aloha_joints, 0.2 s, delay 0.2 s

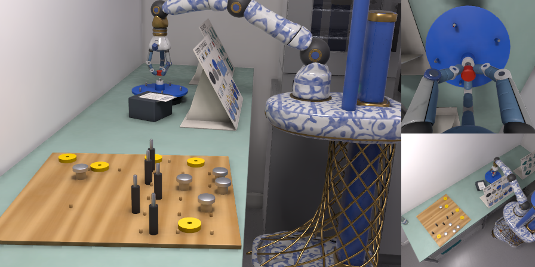R joints 3 54 -13 49 11 77 18, 672 -92 123, 1 0 -100, 86 -51 0, 22, tips 0 -18 146, 16 10 146, -17 10 146. Torso joints 583. Base. Camera 259 1891 530, 11 -94 -32, -99 -13 2
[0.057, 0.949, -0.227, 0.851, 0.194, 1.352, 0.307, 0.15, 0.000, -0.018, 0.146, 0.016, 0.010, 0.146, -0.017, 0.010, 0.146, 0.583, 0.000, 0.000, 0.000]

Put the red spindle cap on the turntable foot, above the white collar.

[0.055, 0.952, -0.226, 0.870, 0.195, 1.331, 0.307, 0.05, 0.000, -0.008, 0.142, 0.004, 0.003, 0.140, -0.004, 0.004, 0.140, 0.583, 0.000, 0.000, 0.000]
